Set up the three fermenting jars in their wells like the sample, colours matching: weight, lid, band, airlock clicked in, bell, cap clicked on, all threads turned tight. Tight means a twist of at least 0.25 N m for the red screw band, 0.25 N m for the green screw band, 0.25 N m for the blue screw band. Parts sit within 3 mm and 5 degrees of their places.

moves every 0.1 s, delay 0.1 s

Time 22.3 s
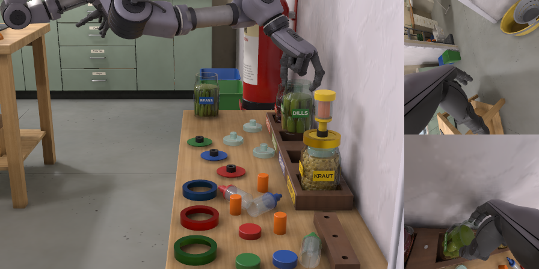C519 R560584589500600500586500448058t515510625i524581625m505583625r488542556l472540551e458541585 L393581799435573519436461433096t515512623i526395624m505394625r484394622l460398603e342558737

R501509502
R501510500
R501511500
R501511500
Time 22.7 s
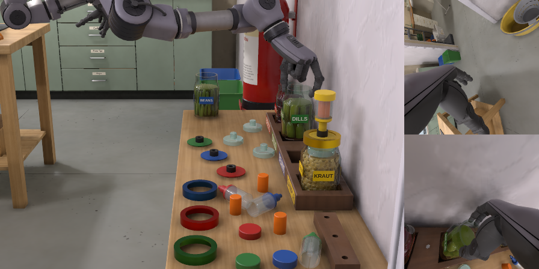C519 R560588590500600501585501447058t515510625i524581625m505583625r488542556l472540551e458542587 L393581799435573519436461433096t515512623i526395624m505394625r484394622l460398603e342558737

R500511500
R500510500
R500506500
R501501500
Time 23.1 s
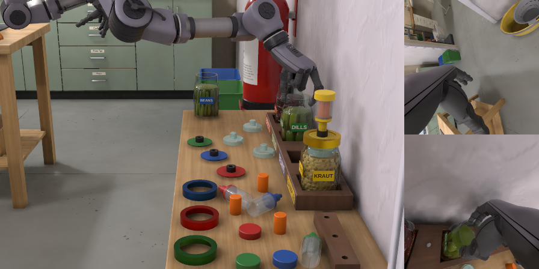C519 R560593590500600501585501447058t515510625i524581625m505583625r488542556l472540551e458544590 L393581799435573519436461433096t515512623i526395624m505394625r484394622l460398603e342558737

hold
hold
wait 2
R500500500t501519498i499490499m500491498
R500500500500499500500t499500500i500499500m500499500
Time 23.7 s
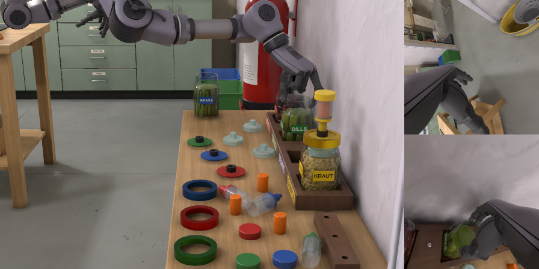C519 R560594590500600501585500447058t515510625i524581625m505583625r488542556l472540551e458544590 L393581799435573519436461433096t515512623i526395624m505394625r484394622l460398603e342558737

Rt500499500i500501500m500501500
hold
R500500499t500501500i500501500m500501500
R500498499t500499500i500501500m500501500
R500489500t500496500i500505500m500505500
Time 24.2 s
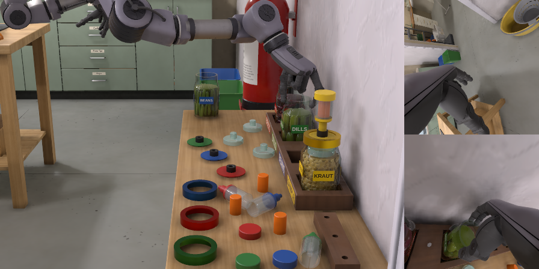C519 R561594590500600501585500448062t516507625i524583625m505585626r488542556l472540551e458544590 L393581799435573519436461433096t515512623i526395624m505394625r484394622l460398603e342558737

R497479503499499500500t500493499i501508500m500508500r500499505l500499504
R487475518497490499500t500491499i501510500m500510500r500498506l501498505
R474478534495480498500t500491500i501510500m500510500r500499508l501498506
R464487545495475499500r500499505l500499505
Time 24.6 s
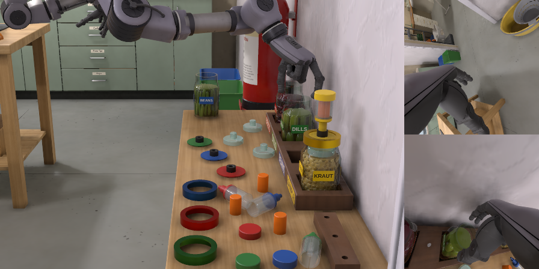C519 R559587592501600499588499452076t516501624i525591626m505593626r489541560l473539554e456543586 L393581799435574519436461433096t515512623i526395624m505394625r484394622l460398603e342558737

R462495549497476501500m500503500r500500504
R461500551499477502500
R459502553500477503500t500501500
R459503552501477503500
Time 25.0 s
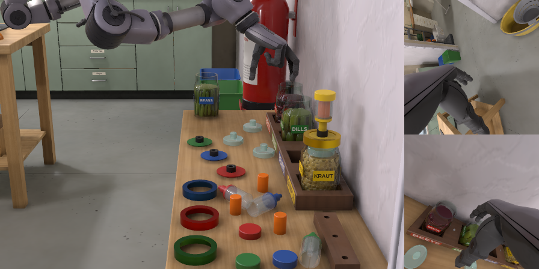C519 R544583612503600494599496484089t515495625i525598625m505599626r489540566l473538559e444548585 L393581799435573519436461433096t515512623i526395624m505394625r484394622l460398603e342558737

R460503551502478502500
R459503551502477502500
R459504551503477502500
R460504550503477502500
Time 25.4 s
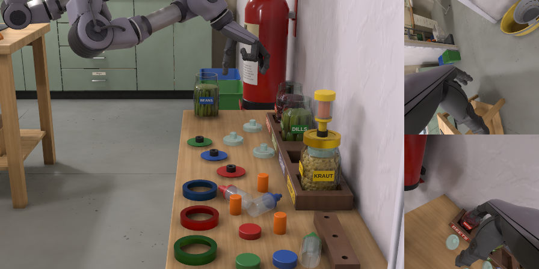C519 R529584630502600495599499512088t515496625i525598625m505599626r489540566l473538559e431556595 L393581799435573519436461433096t515512623i526395624m505394625r484394622l460398603e342558737

R459504550503477502500
R463504544503478502500
R469505538502479501500
R478505527501483501500
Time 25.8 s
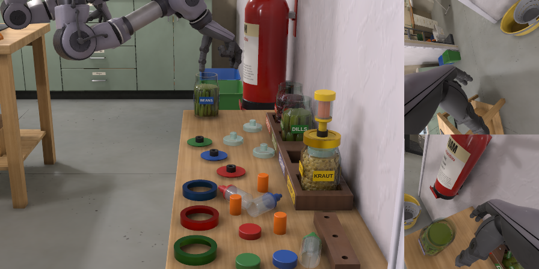C519 R510586653501600499588500547088t515496625i525598625m505599626r489540566l473538559e418562611 L393581799435573519436461433096t515512623i526395624m505394625r484394622l460398603e342558737

R485504519501488501500
R493502509500493500500
hold
hold
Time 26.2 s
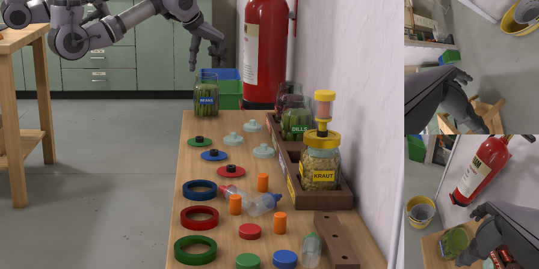C519 R503587661501600500578500563088t515496625i525598625m505599626r489540566l473538559e412562620 L393581799435573519436461433096t515512623i526395624m505394625r484394622l460398603e342558737

hold
R499513500t500503500i500497500m500497500
R499524501t500506500i499493500m500494500
R498523501t499509500i499491500m500491500
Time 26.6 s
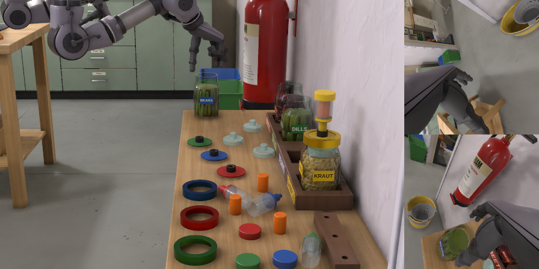C519 R503588661501600500578500563088t515496625i525598625m505599626r489540566l473538559e412562620 L393581799435573519436461433096t515512623i526395624m505394625r484394622l460398603e342558737

R500513501t499510500i499490500m500489500
R500506500t500510500i499490500m500489500
Rt500510500i499489500m500489500
Rt500509500i499490500
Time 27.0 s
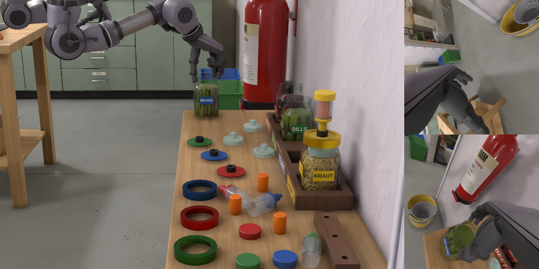C519 R503596662501600500578500563063t515508625i524585626m505586626r489540566l473538559e410562620 L393581799435573519436461433096t515512623i526395624m505394625r484394622l460398603e342558737

Rt500504500i500498500m500496499
R500500499500500501500t501519498i499492499m500491498r500500497l500500498
Rt503533494i499485498m500484496
Rt503535493i499483498m500482496r500500497l500500497
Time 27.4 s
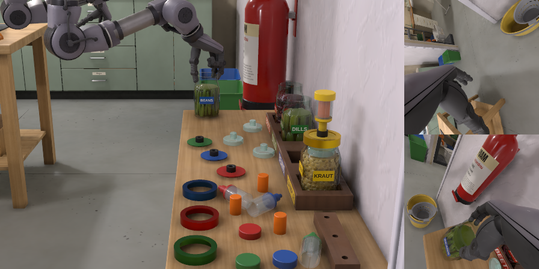C519 R503596662500600500578500563058t515510625i524583626m505585626r489540564l473538558e410562619 L393581799435573519436461433096t515512623i526395624m505394625r484394622l460398603e342558737

Rt503536492i498480497m500479495r500500497
Rl500500498
R500498499r500500497l500500498
R500490499r500500497l500500498
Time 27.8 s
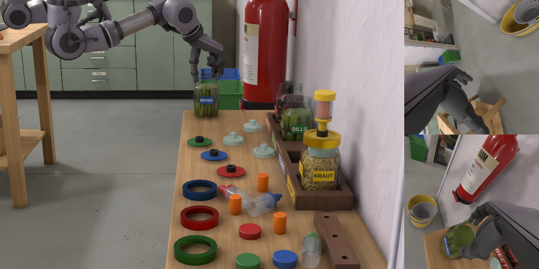C519 R503596662500600500578500563057t515511625i524582625m505584625r489540561l473538555e410562619 L393581799435573519436461433096t515512623i526395624m505394625r484394622l460398603e342558737

R502480496500503500500
R510473481501515499500t503536491r500501497l500501498
R516474463501527500500
R520480448500532500500
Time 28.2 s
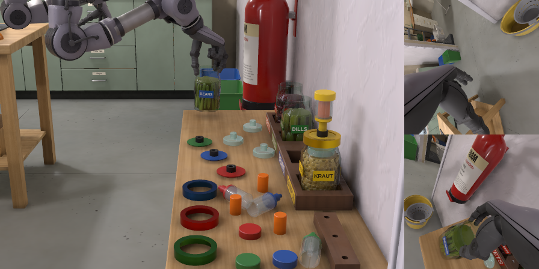C519 R505589656500600501586500552057t515511625i524582625m505584626r488541557l473538553e412562617 L393581799435573519436461433096t515512623i526395624m505394625r484394622l460398603e342558737

R522487444499531500500r500501499l500501498
R523491442499530500500
R524492442499529500500
R524492441499528500500
